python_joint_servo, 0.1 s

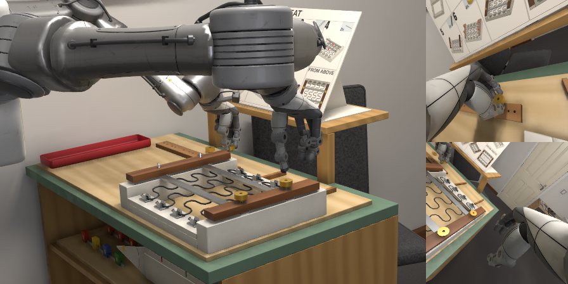R joints 58 84 -60 114 -112 52 -140, 567 -305 200, -1 0 -100, 98 22 -1, 59, tips 13 14 134, 26 89 136, 6 89 135, -11 43 72. L joints 85 39 -114 81 52 -57 117, 798 213 78, 4 2 -100, -85 -53 -4, 20, tips 15 -32 134, 26 -67 135, 7 -68 135, -11 -45 61. Torso joints 751. Base. Camera -288 -1266 592, 55 79 -26, 81 -58 -5
right.servo_j([1.004, 1.470, -1.048, 1.996, -1.948, 0.910, -2.448])
right.gripper.move(0.059)
right.move_thumb(0.013, 0.014, 0.134)
right.move_index(0.026, 0.089, 0.136)
right.move_middle(0.006, 0.089, 0.135)
right.move_ring(-0.011, 0.043, 0.072)
left.servo_j([1.490, 0.682, -1.988, 1.414, 0.899, -0.998, 2.036])
left.gripper.move(0.020)
left.move_thumb(0.015, -0.032, 0.134)
left.move_index(0.026, -0.067, 0.135)
left.move_middle(0.007, -0.068, 0.135)
left.move_ring(-0.011, -0.045, 0.061)
torso.move(0.751)
base.move(0.000, 0.000, 0.000)

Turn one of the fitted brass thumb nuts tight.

right.servo_j([1.032, 1.334, -1.062, 1.930, -2.004, 0.939, -2.454])
right.gripper.move(0.041)
right.move_thumb(0.015, 0.023, 0.134)
right.move_index(0.026, 0.078, 0.136)
right.move_middle(0.006, 0.078, 0.135)
left.servo_j([1.531, 0.703, -1.952, 1.591, 0.936, -1.197, 2.190])
left.gripper.move(0.005)
left.move_thumb(0.015, -0.045, 0.131)
left.move_index(0.025, -0.061, 0.133)
left.move_middle(0.007, -0.062, 0.133)
left.move_ring(-0.011, -0.047, 0.060)
